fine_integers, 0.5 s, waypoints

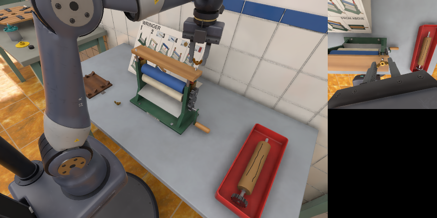R 512 -120 308, 0 0 -100, 31 -95 0, 33. Camera 42 -352 607, 54 43 -73, 63 -77 2
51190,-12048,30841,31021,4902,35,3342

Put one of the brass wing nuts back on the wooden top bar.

51112,-12055,28927,31190,3542,58,45
